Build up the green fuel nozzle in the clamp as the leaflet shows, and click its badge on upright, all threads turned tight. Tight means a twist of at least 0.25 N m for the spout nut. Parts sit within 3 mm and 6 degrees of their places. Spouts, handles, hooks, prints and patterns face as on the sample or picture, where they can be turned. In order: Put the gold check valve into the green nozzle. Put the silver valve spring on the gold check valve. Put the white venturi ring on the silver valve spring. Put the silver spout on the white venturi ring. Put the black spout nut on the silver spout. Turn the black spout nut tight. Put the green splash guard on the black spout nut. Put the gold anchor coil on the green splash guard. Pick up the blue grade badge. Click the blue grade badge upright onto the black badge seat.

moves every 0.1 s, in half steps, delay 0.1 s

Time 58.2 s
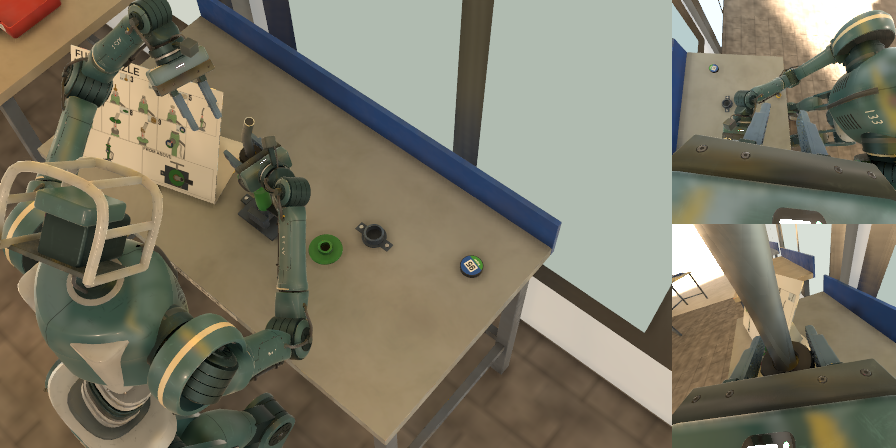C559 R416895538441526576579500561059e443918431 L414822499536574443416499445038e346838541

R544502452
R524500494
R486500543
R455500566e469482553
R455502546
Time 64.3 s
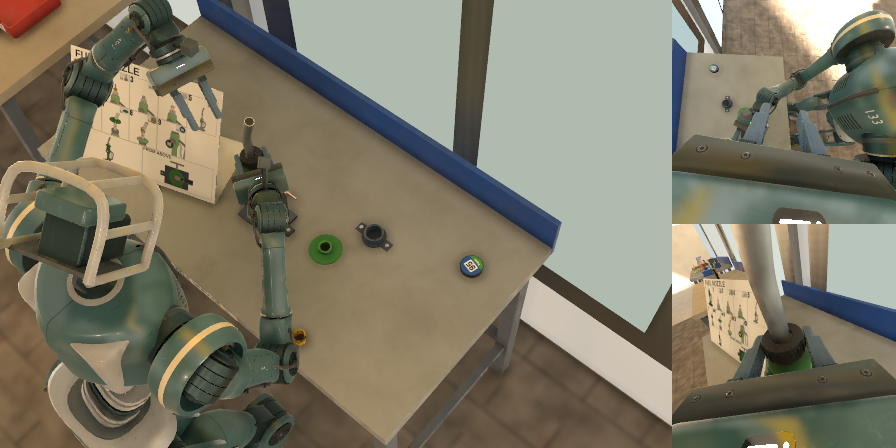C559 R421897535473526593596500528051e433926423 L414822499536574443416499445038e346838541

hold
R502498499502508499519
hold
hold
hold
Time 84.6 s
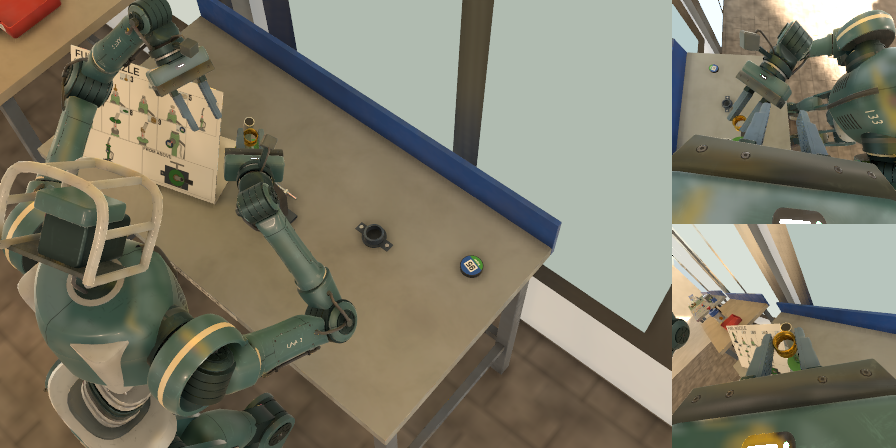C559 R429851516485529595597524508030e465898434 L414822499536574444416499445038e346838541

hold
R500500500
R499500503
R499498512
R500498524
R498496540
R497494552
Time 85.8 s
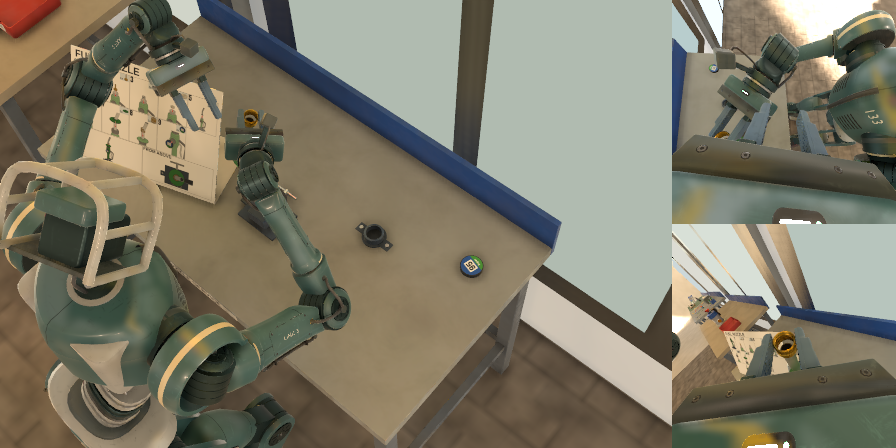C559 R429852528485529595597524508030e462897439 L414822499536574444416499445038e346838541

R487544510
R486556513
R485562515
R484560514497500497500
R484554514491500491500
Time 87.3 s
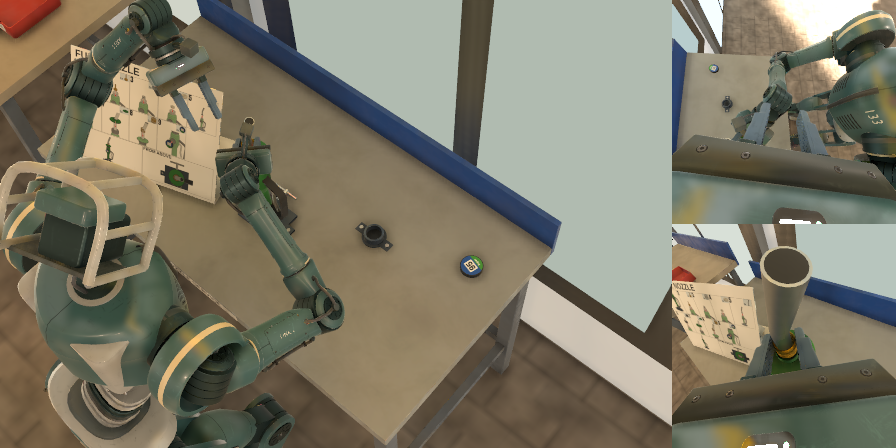C559 R422884534496553585600500505030e459901438 L414822499536574444416499445038e346838541

hold
R500500500500500500515
hold
hold
hold
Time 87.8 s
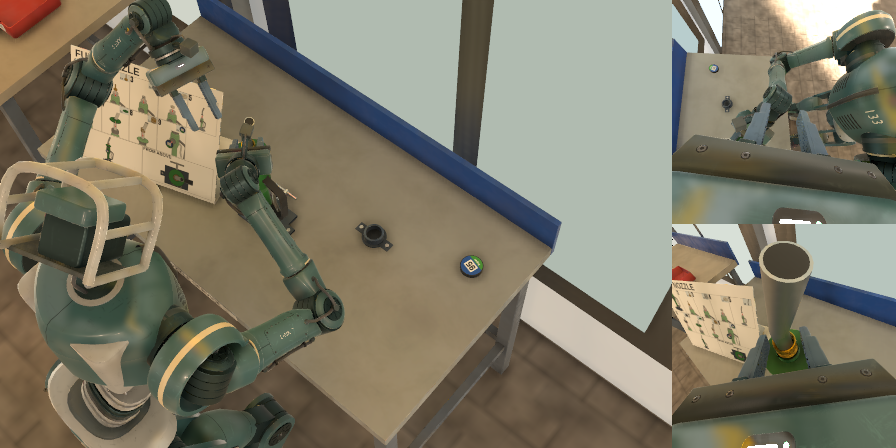C559 R422884534496553585600500505045e459901438 L414822499536574444416499445038e346838541

R501498493
R502494484
R503490468
R507486451
R522490442497506503506
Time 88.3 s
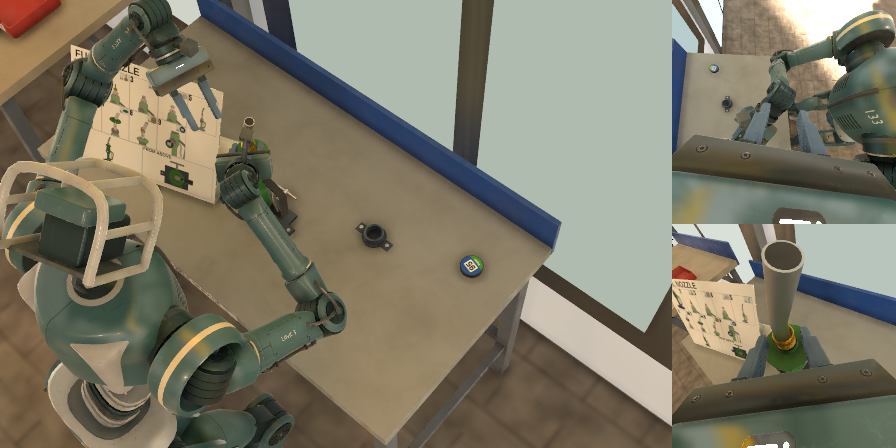C559 R423882527496553585600500505045e461901436 L414822499536574444416499445038e346838541

R547500444495512509500e519518459
R576520455493518514505
R602540463492524517500
R618554469488530518505
R619560473487530519500
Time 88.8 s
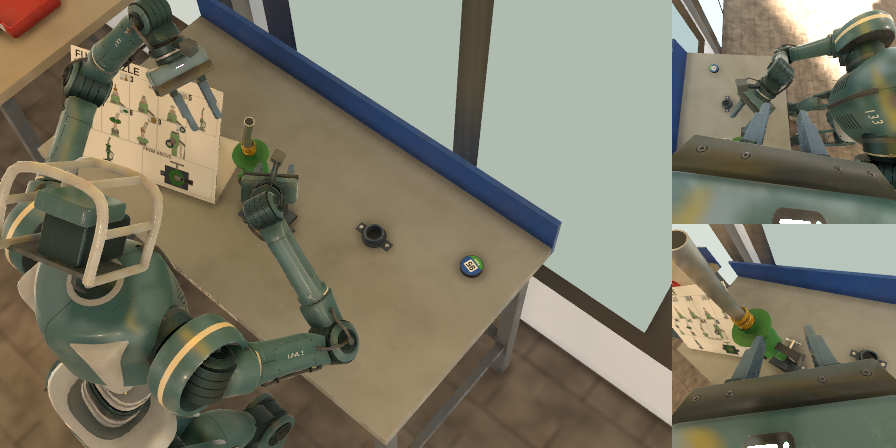C559 R444888515504558582598512487060e467907421 L414822499536574444416499445038e346838541

R618564474486528517504
R618568474487528515500
R616570475486528513505
R613570474483526512500
R613570474483524510504
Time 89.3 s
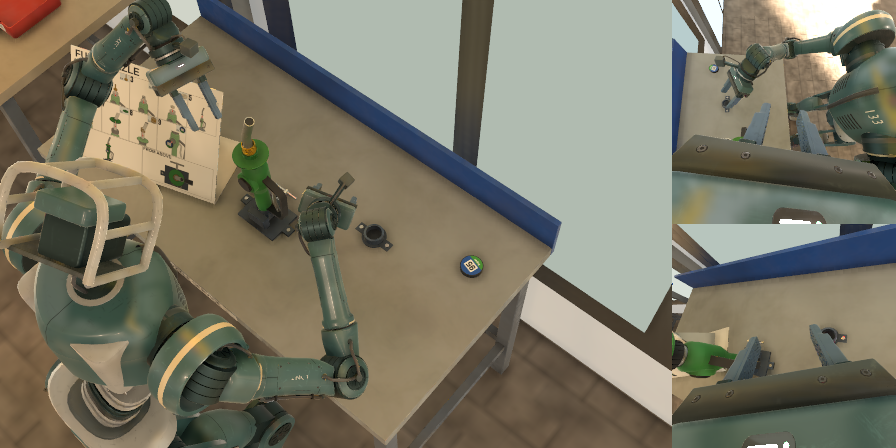C559 R474906508514569571589522461069e471909406 L414822499536574444416499445038e346838541

R613574474482526508500
R611574474482526508503
R613572474481526506500
R615572473480526505500e506492508
R614572471479526503500
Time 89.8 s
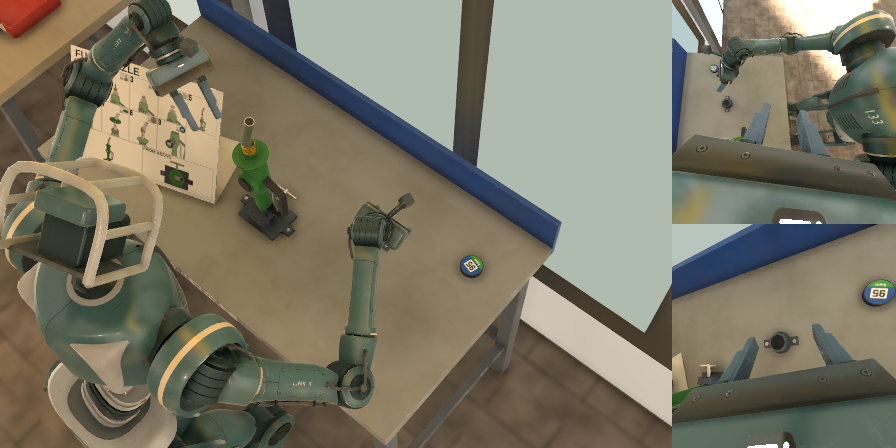C559 R504925501523581554576520438076e473907404 L414822499536574444416499445038e346838541

R612570472479526503500
R614568471478526501500
R610566473478526499500
R606562472478526499500
R590548475481522497500e513454553
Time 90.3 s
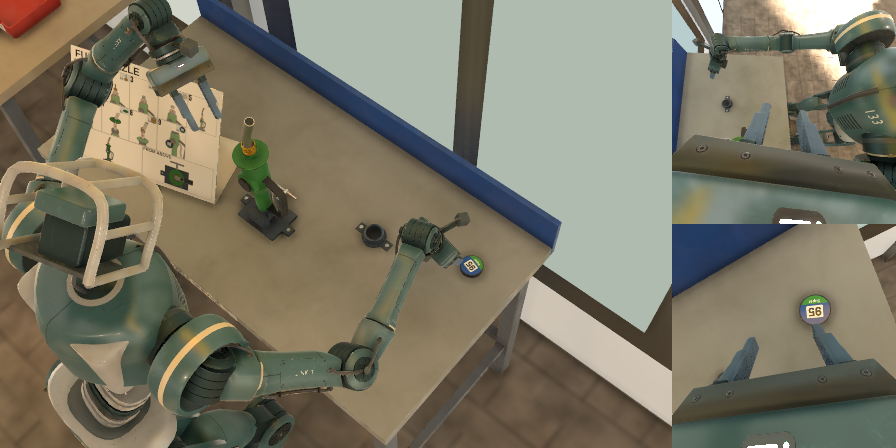C559 R534943493531590531559507419076e476900414 L414822499536574444416499445038e346838541

R564534482486516498500e511456543
R540516491492510497500e507470530
R516506497e502488514
hold
hold
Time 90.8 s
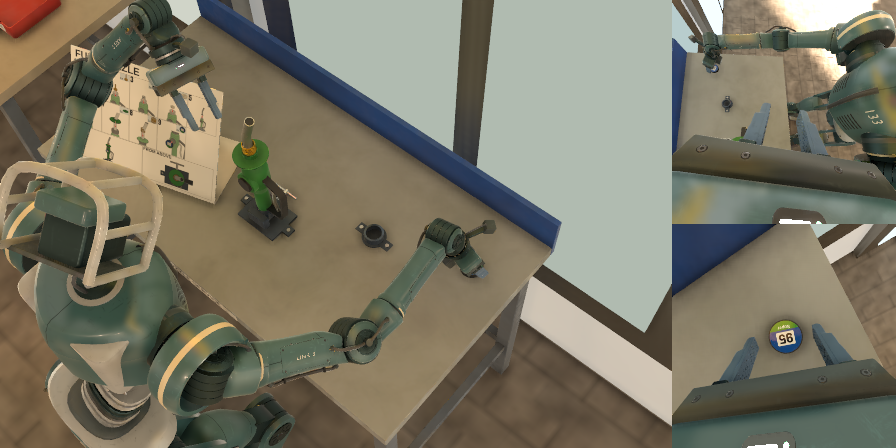C559 R543948490534591522552501414076e477893420 L414822499536574444416499445038e346838541

hold
R501506502499500498494
R501512502500500500491
R503522503500500500500
R506526504
R503524503
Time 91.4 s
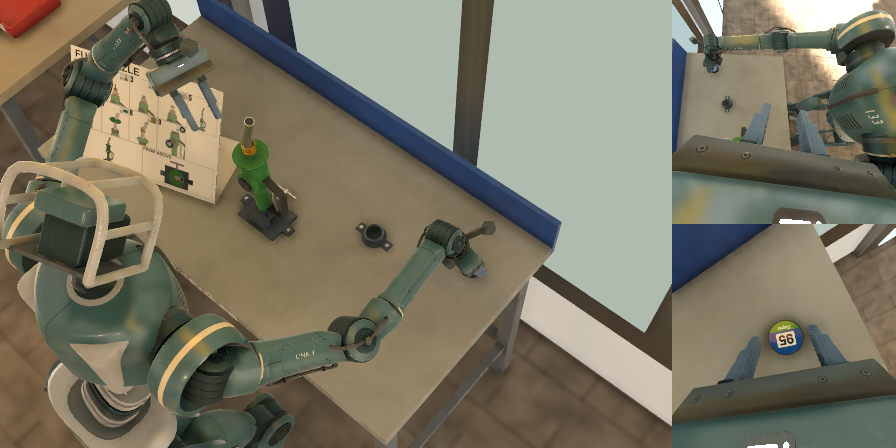C559 R544951491535591522552501414067e476893422 L414822499536574444416499445038e346838541

R503518501
hold
hold
R500500500
hold
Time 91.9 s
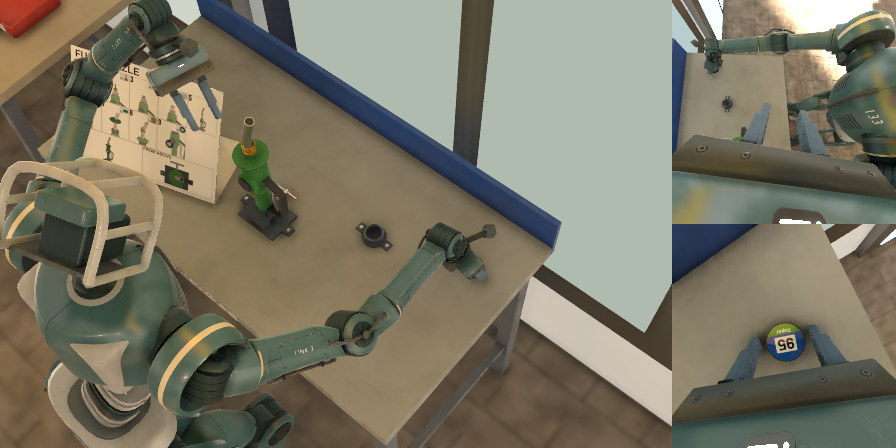C559 R544954491535591522552500414067e475893424 L414822499536574444416499445038e346838541

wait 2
R500500500500500500460
R500500500500500500460
R500500500500500500460
R500500500500500500460
R500500500500500500490
R500500500500500500490
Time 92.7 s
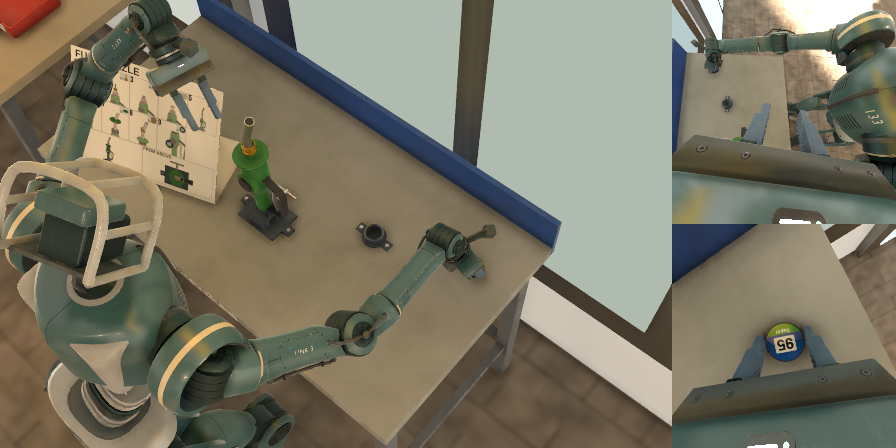C559 R544954491535591522552500414052e475893424 L414822499536574444416499445038e346838541

R500494500500500500490
R500484500
R491468500496494500500
R478454501490484498500
R461446500482468495500
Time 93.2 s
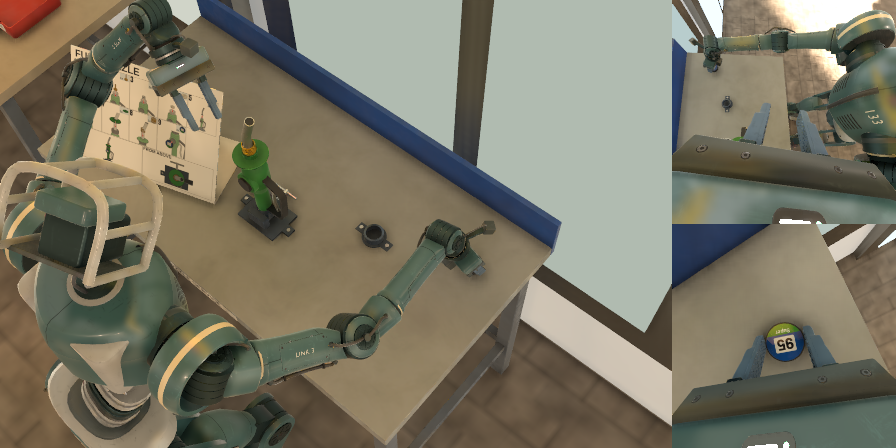C559 R542948491535592521556497417052e477893421 L414822499536574444416499445038e346838541

R441444500474450492500
R426446500468438488500
R417448500467434486500
R412452500469432485500
R408450500470430483500
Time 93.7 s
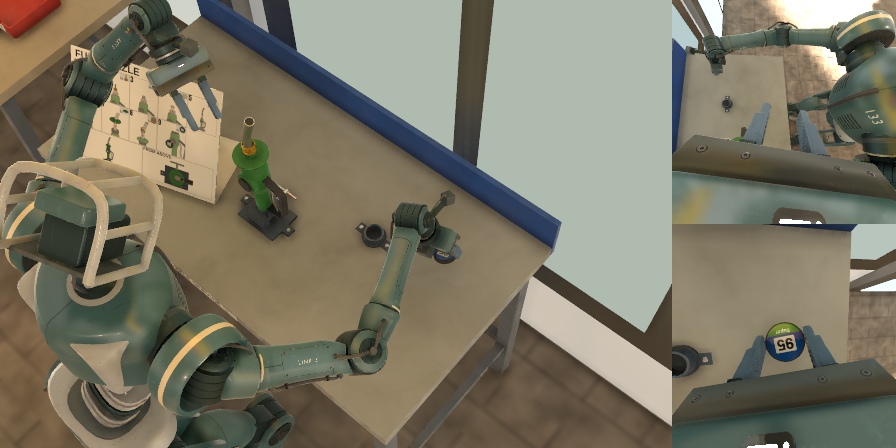C559 R523934491536592515587472461052e480893412 L414822499536574443416499445038e346838541

R406452500472430482500
R402452502474430481500
R401454503478430479500
R397454504480430476500e506492493
R391456505481428473500
